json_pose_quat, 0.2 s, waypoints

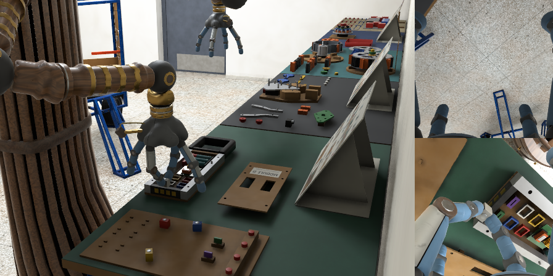R 477 -256 65, 0 0 -100, 16 99 0, 10, tips 0 -14 178, 115 0 177, 0 15 178, -116 0 177. L 249 868 216, 0 0 -100, 0 -100 0, 195, tips 0 110 179, 110 0 179, 0 -110 179, -110 0 179. Base. Camera 1000 -1324 619, -33 88 -35, 94 35 -1
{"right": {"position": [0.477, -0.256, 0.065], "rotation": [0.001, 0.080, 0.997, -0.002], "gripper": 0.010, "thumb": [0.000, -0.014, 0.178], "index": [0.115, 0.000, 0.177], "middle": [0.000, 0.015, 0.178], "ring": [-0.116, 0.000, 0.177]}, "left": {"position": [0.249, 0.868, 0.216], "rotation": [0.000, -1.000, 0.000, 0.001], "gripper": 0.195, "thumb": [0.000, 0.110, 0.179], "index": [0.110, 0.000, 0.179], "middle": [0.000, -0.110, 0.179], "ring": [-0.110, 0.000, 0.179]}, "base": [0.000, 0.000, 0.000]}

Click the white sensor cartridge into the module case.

{"right": {"position": [0.462, -0.208, 0.062], "rotation": [0.001, 0.037, 0.999, 0.000], "gripper": 0.000, "thumb": [0.000, 0.000, 0.170], "middle": [0.000, -0.007, 0.164], "ring": [-0.116, 0.000, 0.176]}}
